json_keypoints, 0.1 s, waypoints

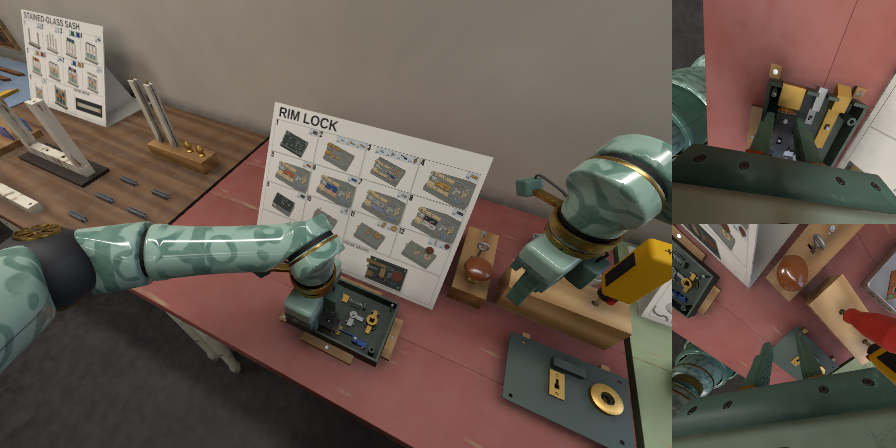R 401 -284 156, 1 1 -100, 51 -86 0, 32. L 422 35 26, 1 0 -100, 90 -43 1, 27. Base. Head 0 48. Camera 164 0 565, 67 0 -74, 0 -100 0
{"right": {"points": [400.0, -284.6, 275.7, 387.3, -261.4, 155.7, 414.1, -306.3, 155.6]}, "left": {"points": [421.4, 34.3, 145.6, 443.6, 24.5, 25.8, 401.1, 44.9, 25.5]}, "base": [0.0, 0.0, 0.000], "head": [0.000, 0.838]}

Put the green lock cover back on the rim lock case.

{"right": {"points": [396.1, -290.4, 275.1, 382.6, -267.1, 155.2, 409.9, -312.8, 155.1]}, "left": {"points": [422.6, 35.1, 148.1, 443.9, 24.2, 28.2, 401.7, 45.1, 28.1]}, "base": [0.0, -0.4, 0.001], "head": [-0.004, 0.839]}
